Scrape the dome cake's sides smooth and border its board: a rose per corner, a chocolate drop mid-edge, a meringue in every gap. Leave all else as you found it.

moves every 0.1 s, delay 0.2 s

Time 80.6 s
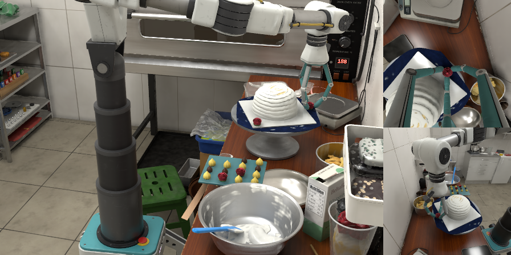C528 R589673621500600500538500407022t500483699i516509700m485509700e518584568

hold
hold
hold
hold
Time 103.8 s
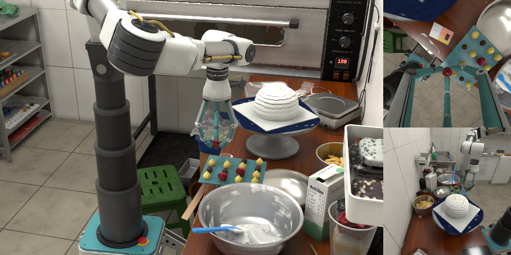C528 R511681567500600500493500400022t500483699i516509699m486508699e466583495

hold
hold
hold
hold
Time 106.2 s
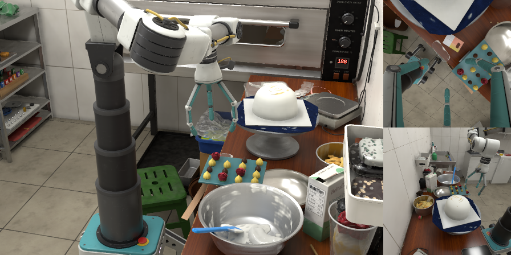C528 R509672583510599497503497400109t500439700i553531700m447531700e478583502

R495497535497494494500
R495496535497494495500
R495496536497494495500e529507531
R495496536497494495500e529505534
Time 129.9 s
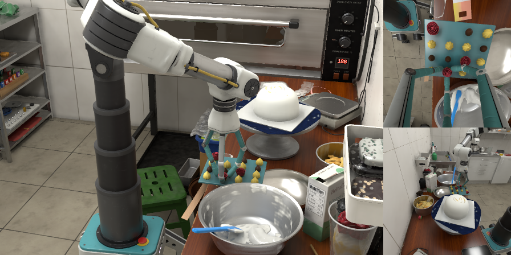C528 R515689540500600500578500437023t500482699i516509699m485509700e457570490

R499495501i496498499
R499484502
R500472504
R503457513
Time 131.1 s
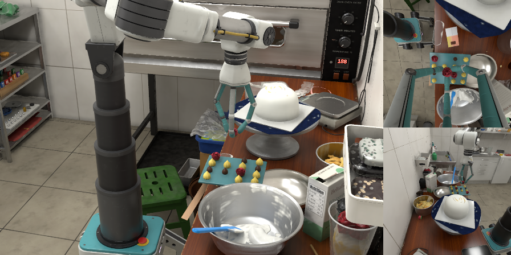C528 R523664563500600499576500435022t500482699i516509699m485508700e471564496

R523476566501502500500
R523476566
R523476566500502499500
R523475566500502499500
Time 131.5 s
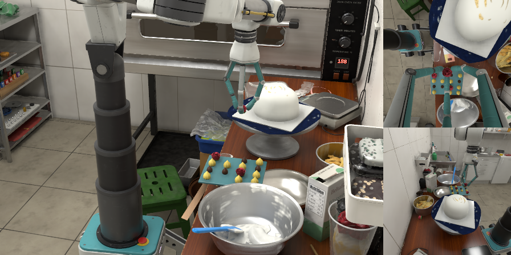C528 R531657585500600500575500434022t500482699i516509699m485508700e489561508

R523475567e539489552
R523476567
R523479567500502500500
R524485567
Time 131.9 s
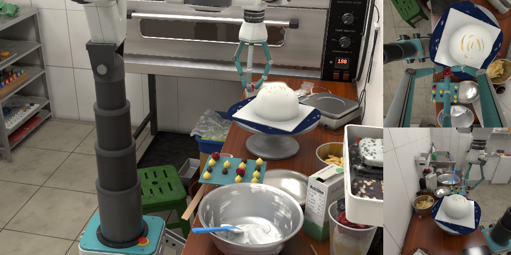C528 R539649606500600500573500432022t500482699i516509699m485508700e503558525

R524493567500502499500
R522510564501502499500
R520526559
R515544546
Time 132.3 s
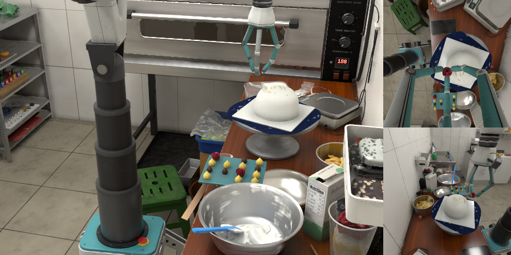C528 R547645628500600499572500431022t500482699i516509699m485508700e514556545

R511554533
R506555519500501499500
R502550510
R500538504
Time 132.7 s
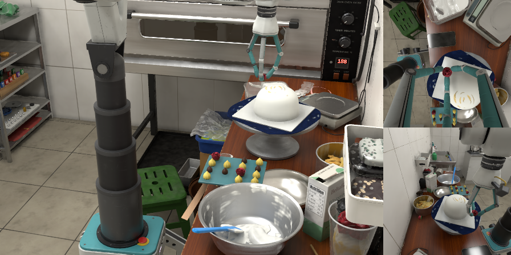C528 R552659643499600500571500430022t500482699i516509699m485508700e519565562

R499528502
R499515501
R499507501
hold
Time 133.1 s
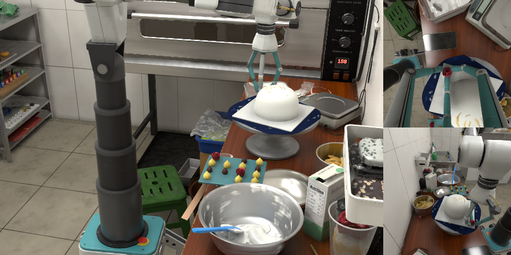C528 R553672644500600500571500429022t500482699i516509699m485508700e520573566

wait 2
Rt500502499i497498499m503499499
Rt500501500i499499500m501500500
Rt500499500i501500500m499500500
Rt500498500i501501500m499500500
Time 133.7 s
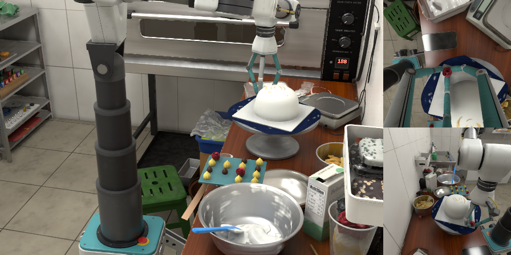C528 R553673644500600500571500429022t500482699i516509699m485509700e520574566

Rt500498500i502501500m498501500
Rt500497500i502502500m498501500
Rt500498500i502501500m497502500
hold
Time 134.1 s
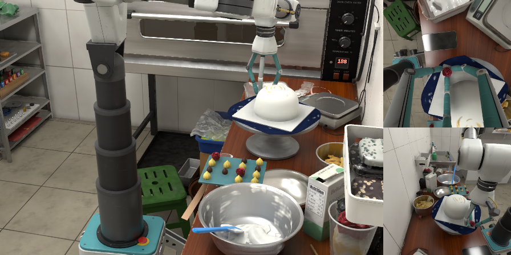C528 R553673644500600500571500429026t500480699i517510699m484509700e520574566

R499497501
R499486501
R498471500e501483497
R496454496500501500500e500471490
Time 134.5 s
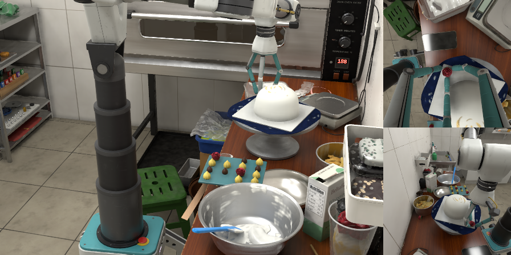C528 R553673644500600500571500429031t500478699i519511699m481511700e520574566

R492443490500503500500
R486442478500506500500
R479448466499510501500
R473462454499513501500
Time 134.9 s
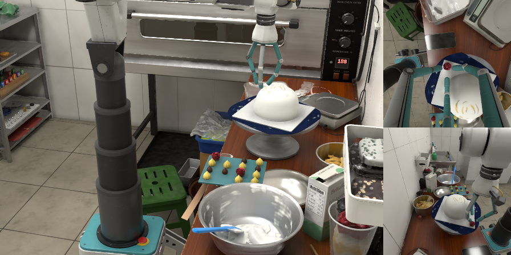C528 R552661643501600500570500428031t500478699i519511699m481511700e519566563

R468477447500516501500
R466492443500517501500
R465502441500518500500
R465508441499518501500
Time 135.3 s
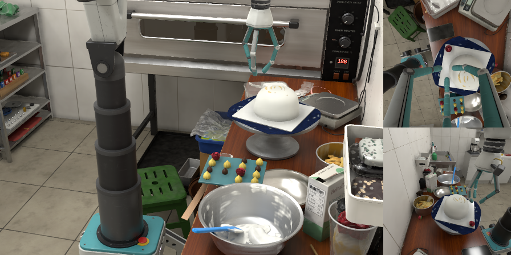C528 R545647630500600500560500420031t500478699i519511699m481511700e515557547

R465511441499517501500
R465511442499517501500e462502447
R464511442500517501500e457502447
R464511441500518500500
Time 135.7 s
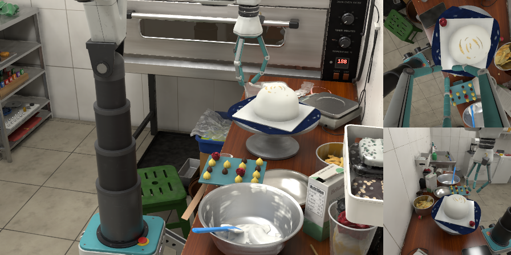C528 R534648610500600500543500410031t500478699i519511699m481511700e505557528

R465512441500518500500
R465517443499517500500
R467523446499516501500
R471534452499514501500
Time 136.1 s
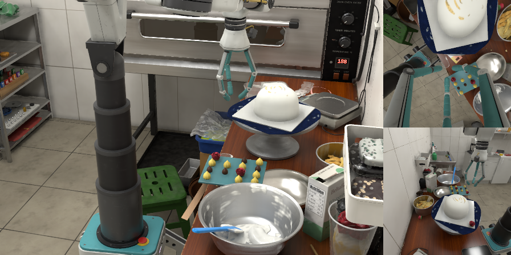C528 R523652590501600501524500403031t500478699i519511699m481511700e490558510

R476544459499512501500
R482551471500509500500e474520486
R488553482499506500500
R493547491
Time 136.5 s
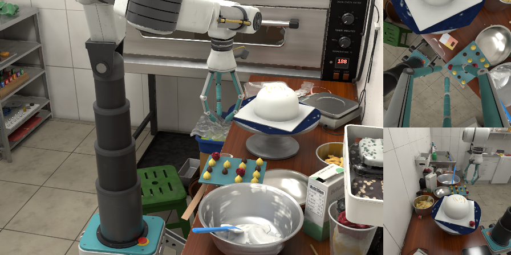C528 R513663572500600500507500400031t500478699i519511699m481511700e474563498

R497538497
R498523500
R499511501
R499503501
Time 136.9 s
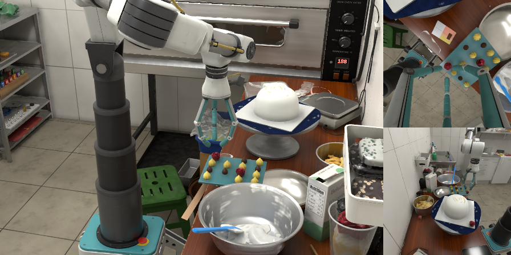C528 R510679567500600500502500400031t500478699i519511699m481511700e473569497

hold
hold
hold
R500504501t500498500i501501500m499501500
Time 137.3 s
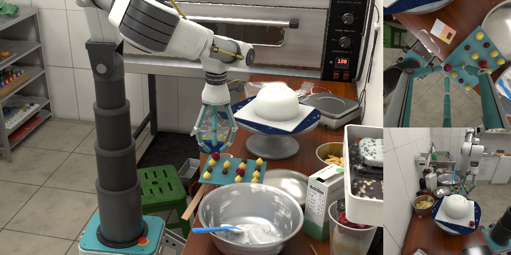C528 R510682567500600499502499400031t500478699i519511699m481511700e473571497

R501510501
R501514501501500500500t500499500i501501500
R501515501
R500512501
R499509501
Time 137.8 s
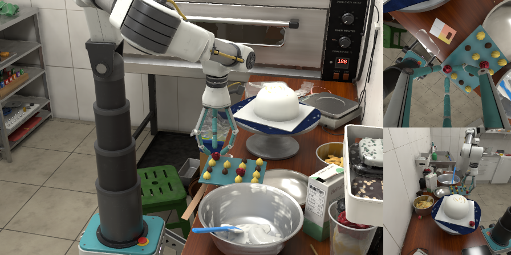C528 R511685567500600500502500400034t500476700i520512700m480512700e474572498

hold
hold
hold
hold
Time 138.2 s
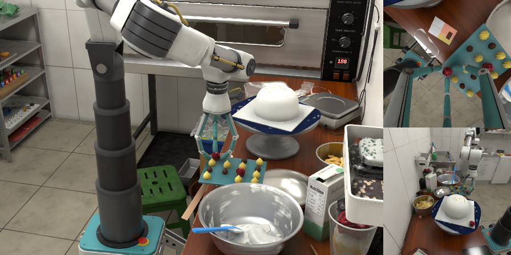C528 R511688567500600500502500400034t500477700i520512700m480512700e474574498

Rt500505500i496497500m505497500
hold
Rt500505500i496497500m505497500
Rt500505500i495498500m505497500
Rt500505500i495498500m505497500
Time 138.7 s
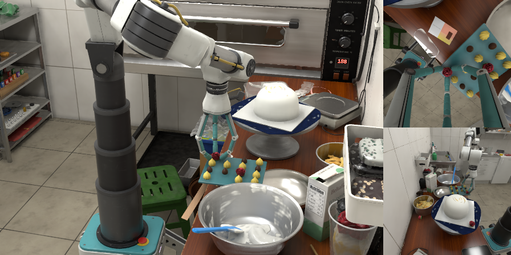C528 R511689567500600500502500400025t500481700i517509700m484509700e474574498

Rt500502499i496498499m504497498
R499500501t500503498i495497497m506497497
hold
Ri496497498m505498498
hold
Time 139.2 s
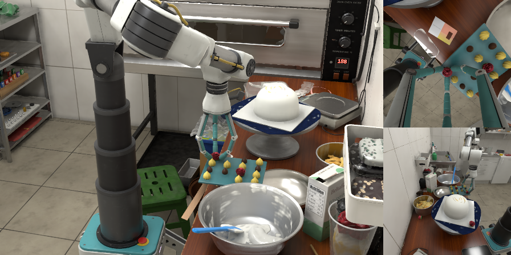C528 R511688567500600500502500400022t500482699i515509700m485508700e474574498

R499498502
R499497502
R500490502
R500479503
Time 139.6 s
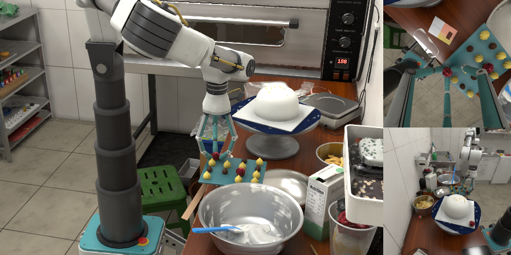C528 R511689567500600500502500400022t500483699i516508699m486509699e474574498

R505470512e504486501
R511468527
R519470544499500500500
R525473556i495498499m504496499
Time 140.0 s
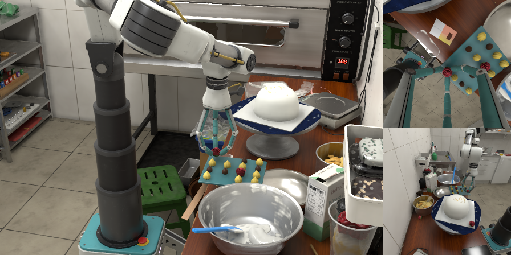C528 R511684568500600501502501400022t500483699i516508699m486509699e474572498

R529474562
R529475565500499500500e549495544
R528476562e544494544
R526478558e538493542
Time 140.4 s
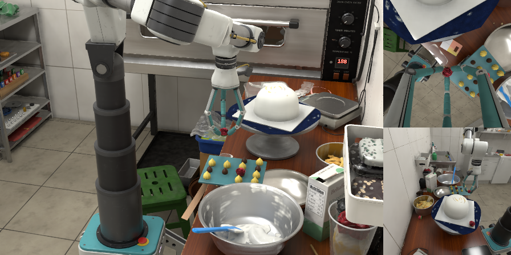C528 R519675584500600500502500400022t500483699i515509699m485508700e488569508

R521486548
R516497538
R510509525
R505516514
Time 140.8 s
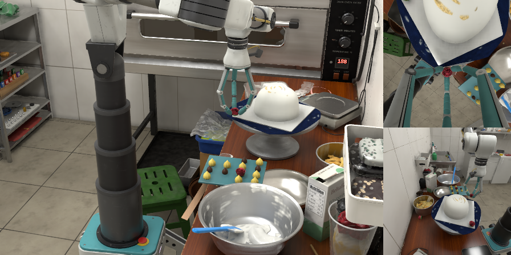C528 R527668603500600500502500400022t500483699i515509699m485508700e502567523

R502515506i496497499m505498498
hold
R499503501
hold
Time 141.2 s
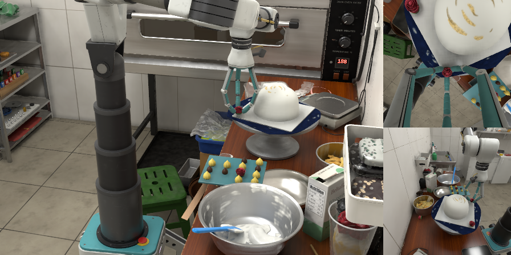C528 R530672609500600500502500400022t500483699i515509699m485508700e506570529

hold
hold
Rt500502500i496498499m503498499
Rt500501500i499499500m501499500
Rt500499500i501500500m499500500
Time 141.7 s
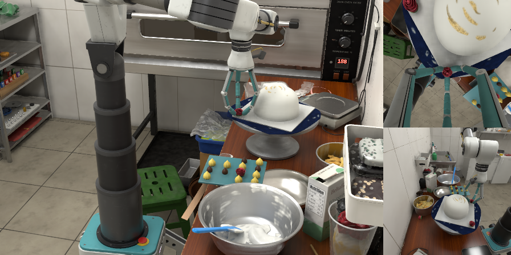C528 R530673609500600500502500400022t500483699i516508700m486509699e506571529

Rt500499500i501501500m499501500
Rt500498500i502501500m498501500
Rt500498500i502501500m498501500
Ri502501500m497502500
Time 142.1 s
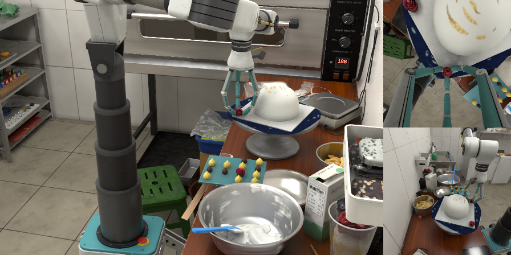C528 R530673609500600500502500400024t500481699i517509700m484509700e506571529

Rt500499500i501501500m498501500
R499497501t500499500
R499487501
R499476501
R499469499
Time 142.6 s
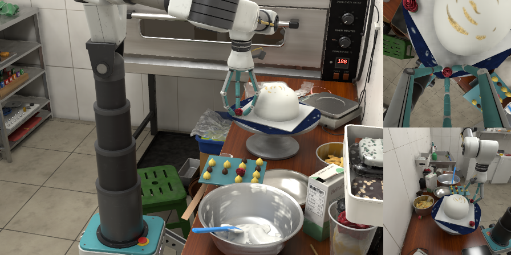C528 R530673609500600500502500400030t500479699i519510700m481511700e506571529

R499471495500499500500
R498483482500497500500
R497496468500495500500
R496508452500492500500e470498462
